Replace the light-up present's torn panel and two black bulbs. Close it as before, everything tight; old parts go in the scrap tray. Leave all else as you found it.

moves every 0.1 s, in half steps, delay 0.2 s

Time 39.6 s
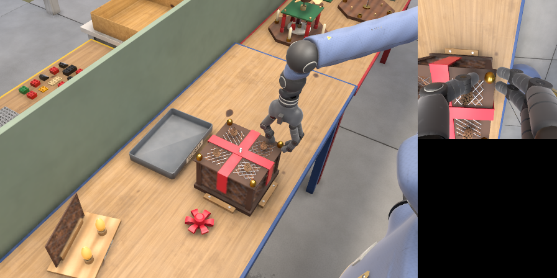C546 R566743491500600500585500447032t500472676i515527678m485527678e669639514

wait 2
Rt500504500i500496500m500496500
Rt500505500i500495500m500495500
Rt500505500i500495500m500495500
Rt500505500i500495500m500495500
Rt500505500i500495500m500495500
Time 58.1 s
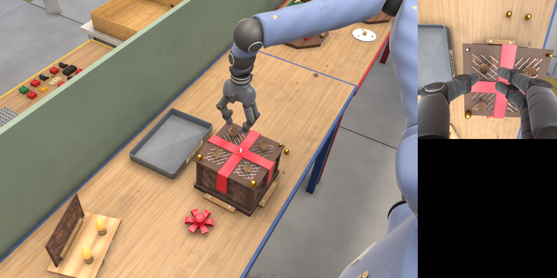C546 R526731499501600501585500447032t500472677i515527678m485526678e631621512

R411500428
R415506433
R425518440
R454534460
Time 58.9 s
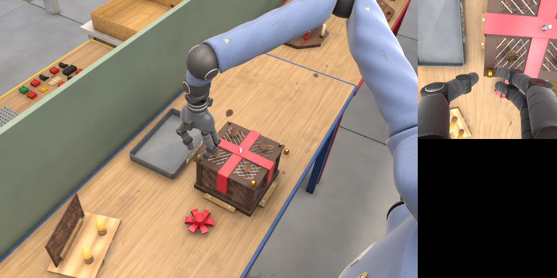C546 R497739476501600500585500447032t500472677i515527678m485526678e596622507

hold
hold
Rt500504500i500496500m500496500
R499500494t500512500i500488500m500488500
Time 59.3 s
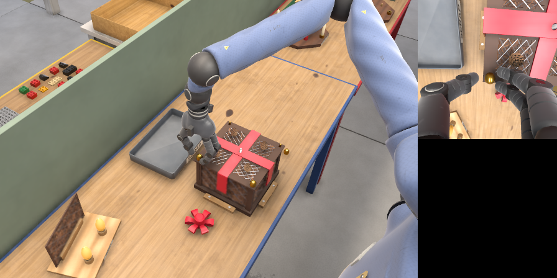C546 R497743476500600500585500447032t500472677i515527678m485526678e595623507

R497502493t500512500i500488500m500488500
Rt500503499i500497499m500497499
Rt500512495i500491496m500491496
Rt500520490i500483493m500485493
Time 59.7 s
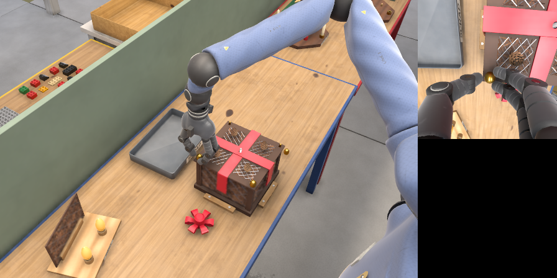C546 R497743475500600500585500447014t500482677i515519678m485517678e595624507

Rm500485494
Rt500518491i500483493
Rt500518491i500482493
Rm500489496
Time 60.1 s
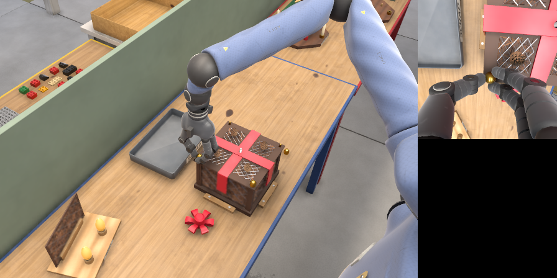C546 R496744475500600500585500447006t500486675i515517677m485512676e595624508

hold
Rm500488495
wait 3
R500492497
R500488497
R501484496t500520490i500482493m500487494
R502482497t500523488i500480491m500484493
R502490497t500518491i500484493m500488495
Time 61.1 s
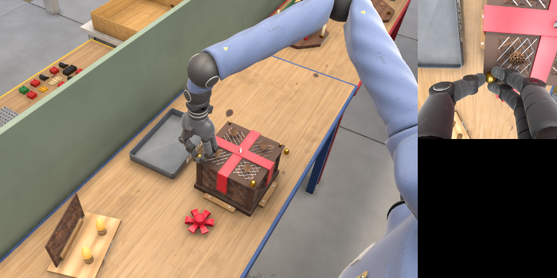C546 R496743475500600500585500447004t500487674i515516677m485511676e595624507

Rt500519491i500483493m500488495
Rt500522488i500480491m500485493
Rt500518491i500484493m500489495
hold
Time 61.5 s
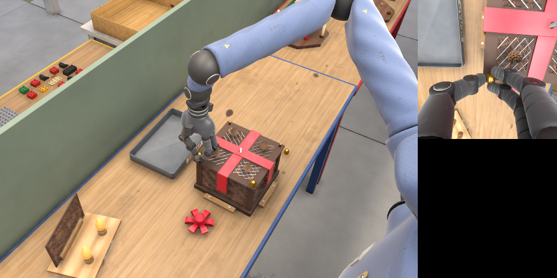C546 R496741475500600500585500447004t500487674i515516677m485510676e596623507

hold
R500472497t500514494i500487495m500492497
R495448494t500511496i500489497m500494498
R474440474t500509497i500491497m500496499e481470479
R451456451t500508497i500492497m500497499e448474470
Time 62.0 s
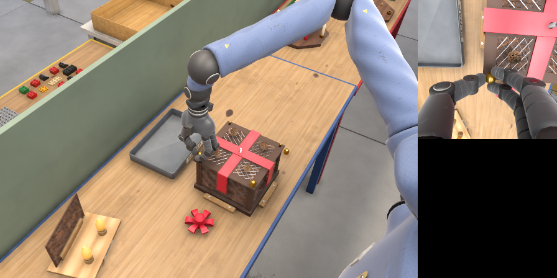C546 R496739475500600500585500447004t500487674i515516677m485511676e596622507

R433494436t500507497i500493497m500497499e421494469
R430534433t500506497m500498499e411520474
R443572442e418542484
R457590457t500507497m500497498
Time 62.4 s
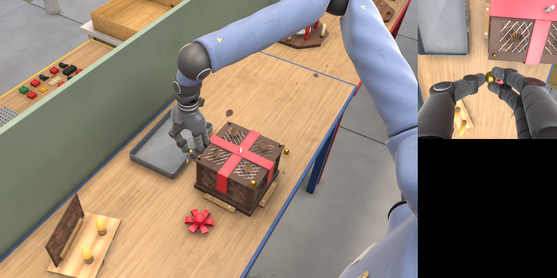C546 R486733465500600500585500447006t500486675i515517678m485511676e582618500

R470600466t500508496i500492497m500496498
R476606471
R483608478t500509497i500491497e454570502
R490606486t500508497e463566503
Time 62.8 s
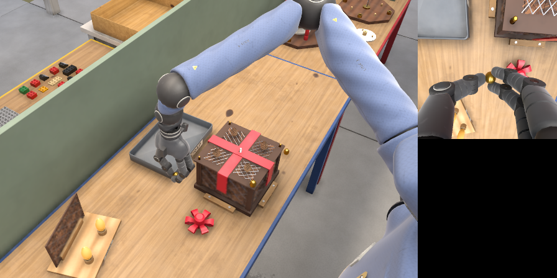C546 R477749457501600500585499447006t500486675i515517677m485511676e571626498

R496592492e475562507
R501572498e485550507
R503546500
R502526497
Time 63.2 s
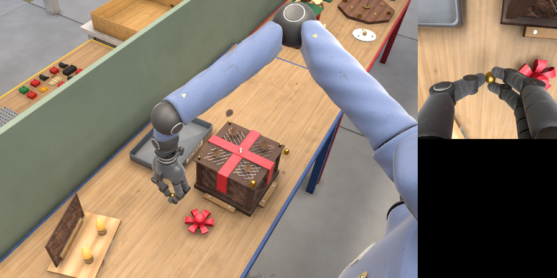C546 R474772454501600500585499447005t500486675i515517678m485511676e562640498

R500516497t500505498i500494498m500498500
R500514497
R501510498
hold
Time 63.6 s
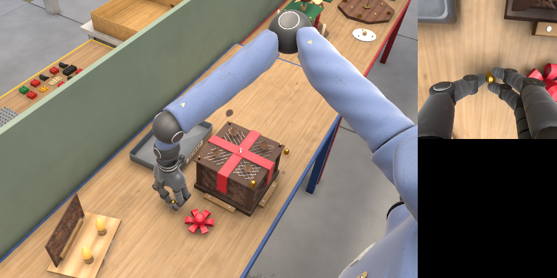C546 R474780454500600500585500447006t500486675i515517678m485512676e560645499

hold
hold
Rt500496499i500504499m500499500
Rm500499500
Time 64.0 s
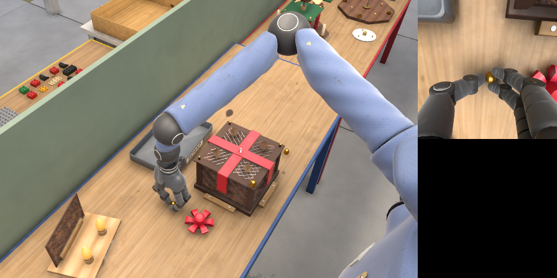C546 R474781454500600500585500447006t500486675i515517678m485512677e560646499

Rt500496499i500504499m500501500
Rt500493500i500504499
Rt500495501i500505500m500501500
Rt500496502i500507501
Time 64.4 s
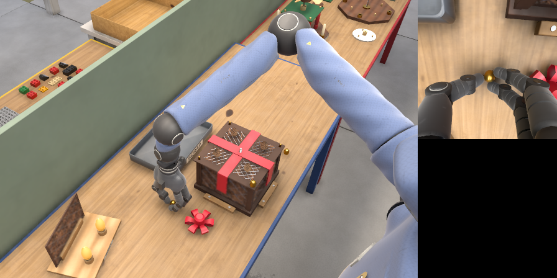C546 R474781454500600500585500447012t500482674i515521677m485511676e560646499

Ri500508502
hold
Ri500503501
hold
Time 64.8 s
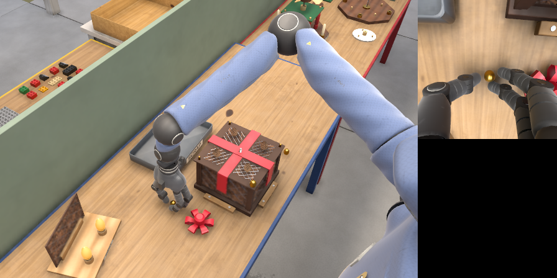C546 R474781454500600500585500447021t500476676i515529678m485512676e560646499

hold
Rt500496501i500496500m500515502
R500492497
R500472497m500512501
R501448498
R501418498
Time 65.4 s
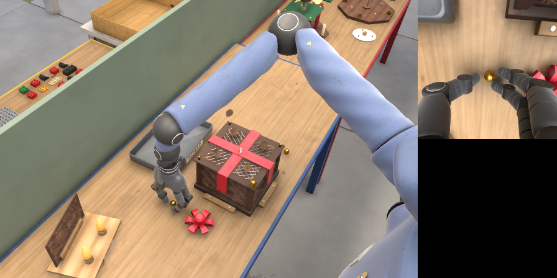C546 R474781454500600500585500447029t500474677i515528678m485522678e560645499

R504398498e522442493
R513388495e531434495
R529390494e542436500
R543396494e553444505
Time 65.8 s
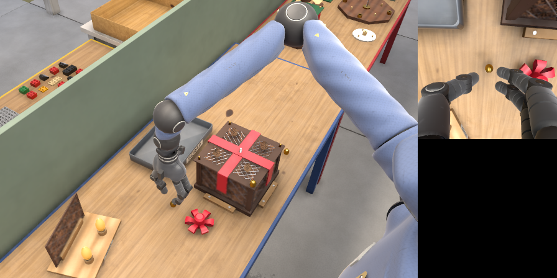C546 R475766455499600500585501447031t500473677i515527678m485527678e565636499

R555400495e561446507
R569412492e568454511
R580424490e576460514
R594444488
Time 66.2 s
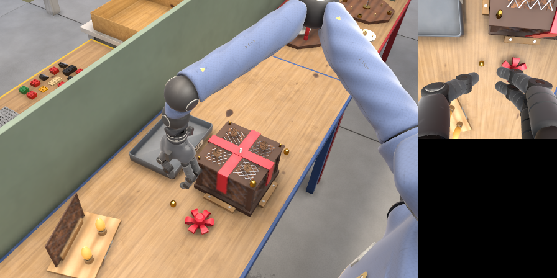C546 R483744454499600500585501447031t500473677i515526678m485527678e576623500

R604462488
R609478488
R611490488e589498523
R615496486
